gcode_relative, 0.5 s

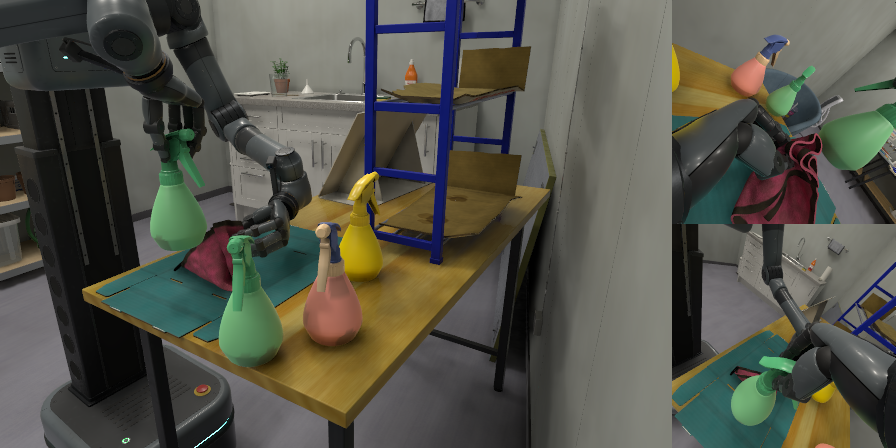R 474 -94 272, -18 5 -98, -31 95 11, 11, tips 17 29 123, 24 57 126, 6 55 125, -13 50 120. L 498 6 89, -28 -93 -23, -96 26 10, 3, tips 14 -28 123, 23 -46 124, 6 -48 125, -12 -45 120. Base. Camera 1148 -534 413, -58 75 -34, 79 61 -1

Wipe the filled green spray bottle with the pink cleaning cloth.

T1 G91 G1 X18.3 Y14.8 Z41.6 A-6.5 B0.6 C-43.8 S0.0
T2 G91 G1 X0.0 Y0.0 Z0.0 A0.0 B0.0 C0.0 S0.0
